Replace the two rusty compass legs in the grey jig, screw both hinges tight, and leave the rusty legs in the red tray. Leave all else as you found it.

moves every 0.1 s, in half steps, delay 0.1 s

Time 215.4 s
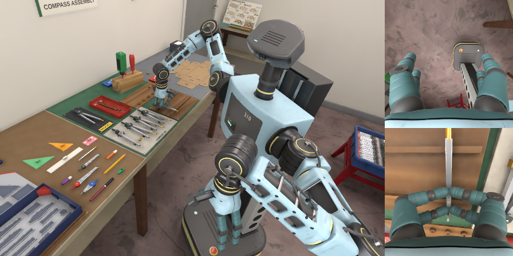C539 R478676517507599508457511410000t519492608i519507609m481507608r481492608e531575533 L529626325499600500460500592112t519566631i519434631m481434631r481566631e592605298

Rt500496500i500504500m500504500r500496500
Rt500492500i500509500m500509500r500491500
Rt500492501i500508500m500509501r500492501
Ri500506500
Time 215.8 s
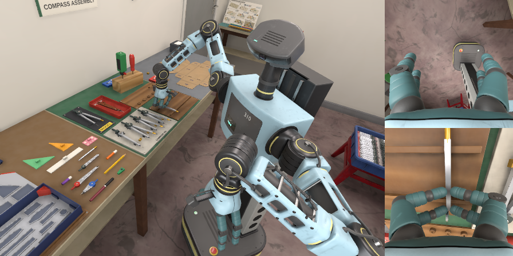C539 R478676517507599508457511410010t519487608i519513609m481512608r481487608e531575533 L529626325499600500460500592112t519566631i519434631m481434631r481566631e592605298

R503498501
hold
Ri500501500
R501498502499500503500
R503496501499500506500
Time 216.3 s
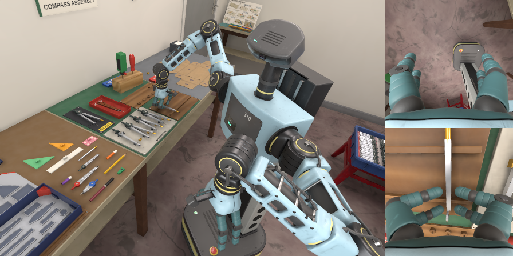C539 R478676517507599508457511410018t519483609i519517609m481517609r481483609e531575533 L529626325499600500460500592112t519566631i519434631m481434631r481566631e592605298

R503492501497500509500
R503490501494500509500
R501488502493500507500
R499490503490500506500
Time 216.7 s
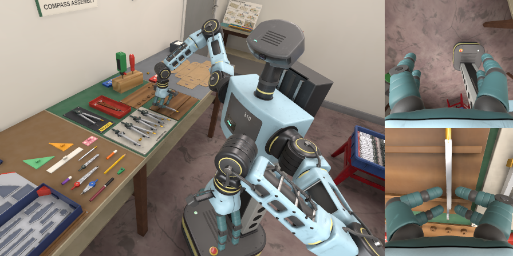C539 R478675517503600506457507410018t519483609i519517609m481517609r481483609e534573533 L529626325499600500460500592112t519566631i519434631m481434631r481566631e592605298

R494492506492500505500
R488494508491500504500
R484496508
R482498509
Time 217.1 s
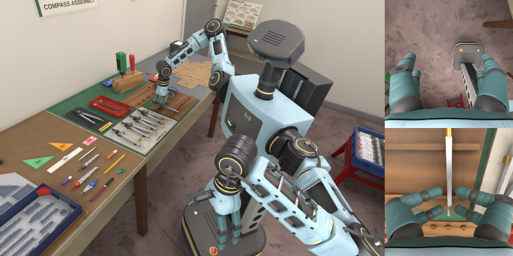C539 R477674518500600501457501410018t519483609i519517609m481517609r481483609e536574534 L529626325499600500460500592112t519566631i519434631m481434631r481566631e592605298

R485498510498500501500
R489500505
R493498500
R494500494
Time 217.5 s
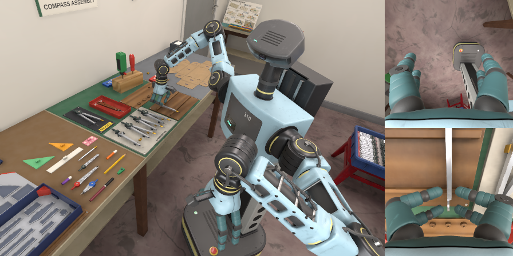C539 R474674519500600500457500410018t519483609i519517609m481517609r481483609e535575535 L529626325499600500460500592112t519566631i519434631m481434631r481566631e592605298

R494498487
R493498481
R489498476
R489498476
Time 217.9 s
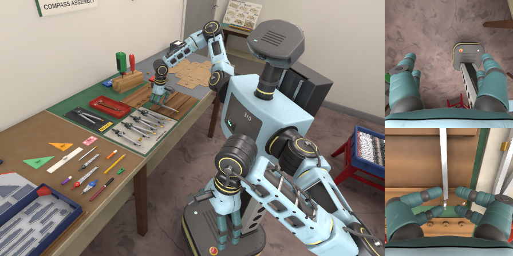C539 R472674517500600500457500410018t519483609i519517609m481517609r481483609e533576535 L529626325499600500460500592112t519566631i519434631m481434631r481566631e592605298

R489498476
R494498483
R497498488
hold
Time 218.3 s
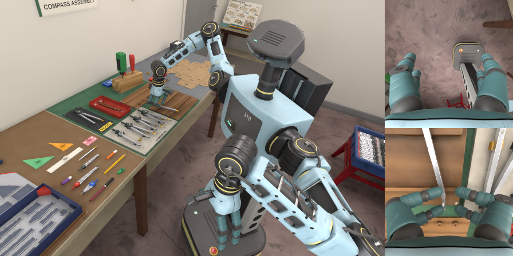C539 R471674513500600500457500410018t519483609i519517609m481517609r481483609e531577535 L529626325499600500460500592112t519566631i519434631m481434631r481566631e592605298

hold
hold
R503490501t500503500i500497500m500497500r500503500
R507486500t500502499i500498499m500498499r500502499
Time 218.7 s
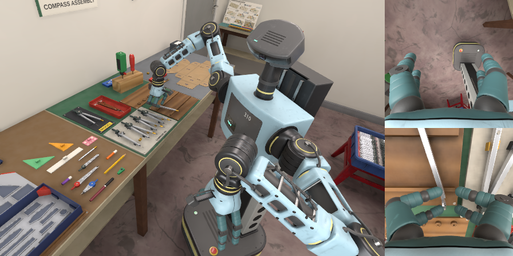C539 R470673513500600500457500410017t519483609i519517609m481517609r481483609e532577535 L529626325499600500460500592112t519566631i519434631m481434631r481566631e592605298

R510484501500498500500t500502500i500497500m500498500r500502500
R514490500500496500500t500501499i500498499m500498499r500502499
R522494500501492502500t500500501i500500501m500500501r500499500
R531496499501486502500i500500501m500499501r500501501
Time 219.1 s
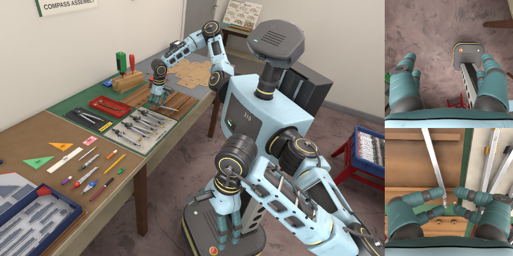C539 R472671513500600500458500409013t519485609i519514609m481515609r481485608e534576534 L529626325499600500460500592112t519566631i519434631m481434631r481566631e592605298

R544500498501482502500r500500501
R551502498501478502500
R551506498499478503500
R544506498499480503500
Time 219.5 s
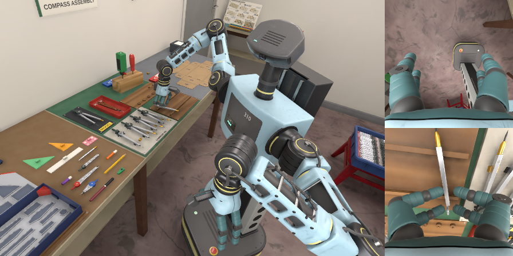C539 R480672513498600500469500405014t519485610i519515609m481514610r481485609e540572533 L529626325499600500460500592112t519566631i519434631m481434631r481566631e592605298

R534506497501486502500
R522506498500490500500
hold
hold
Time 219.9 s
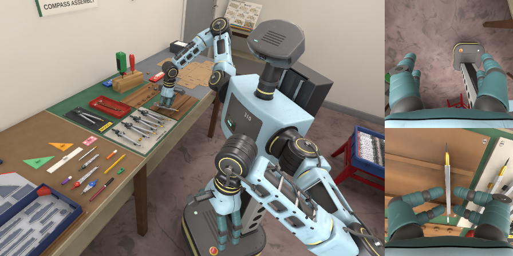C539 R484673512497600500476500403014t519485610i519515610m481514610r481485609e542571533 L529626325499600500460500592112t519566631i519434631m481434631r481566631e592605298

R503500501500500500500
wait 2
R501502502
R499508503
R499512503
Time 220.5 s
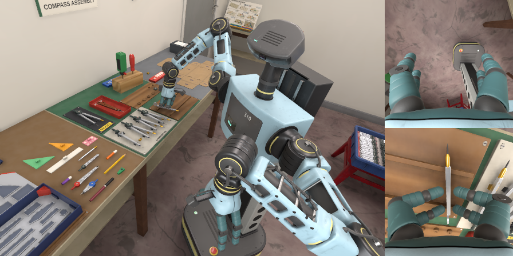C539 R484674513498600500476500403014t519485610i519515610m481514610r481485609e542571533 L529626325499600500460500592112t519566631i519434631m481434631r481566631e592605298

R501512502
R501512502
R501510502
R501508502
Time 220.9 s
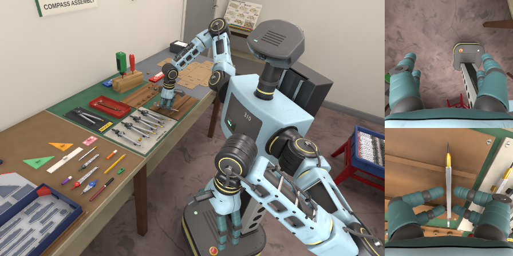C539 R484676513498600500476500403014t519485610i519515610m481514610r481485609e541572533 L529626325499600500460500592112t519566631i519434631m481434631r481566631e592605298

R502506499
hold
hold
hold
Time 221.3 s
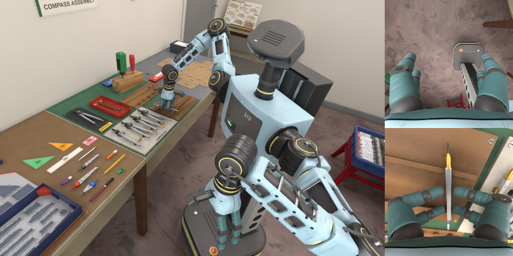C539 R484677513498600500476500403014t519485610i519515610m481514610r481485609e540572533 L529626325499600500460500592112t519566631i519434631m481434631r481566631e592605298

Rt500505499i500495499m500495499r500505500
hold
Rt500505500i500495500m500495500r500505500
Rt500505500i500495500m500495500r500505500
Rt500505500i500495500m500495500r500505500
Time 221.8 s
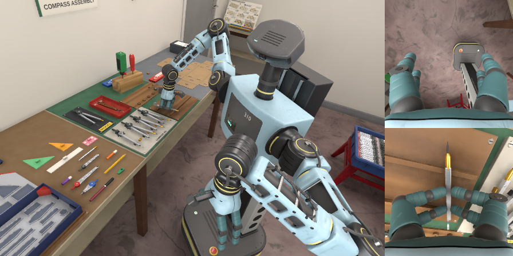C539 R484677513498600500476500403002t519491609i519509609m481509609r481491609e540572533 L529626325499600500460500592112t519566631i519434631m481434631r481566631e592605298

Rt500505500i500495500m500495500r500505500
Rt500500499i500499499m500499499r500501499
Rt500501498i500497497m500497497r500503497
R501502502t500503496i500495495m500495495r500504495
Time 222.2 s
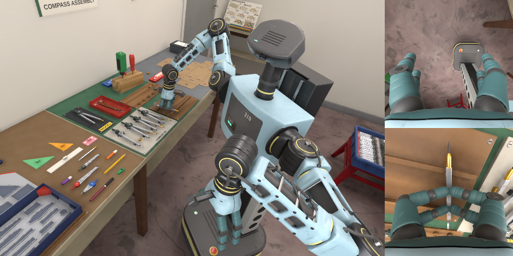C539 R484676513497600500476500403000t519492609i519507609m481507609r481492609e540572533 L529626325499600500460500592112t519566631i519434631m481434631r481566631e592605298

Rr500505496
Rt500504497i500494496m500494496r500506496
hold
Rt500504498
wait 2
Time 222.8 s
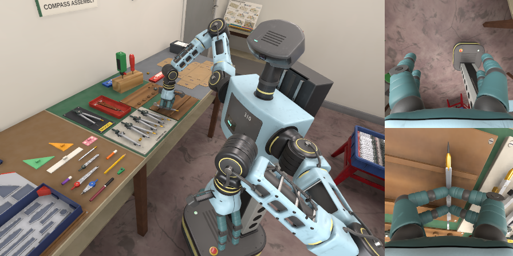C539 R484677513497600500476500403000t519493609i519507609m481507609r481492609e540572533 L529626325499600500460500592112t519566631i519434631m481434631r481566631e592605298

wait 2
R503496501
R503494501
R501490502
R500490500
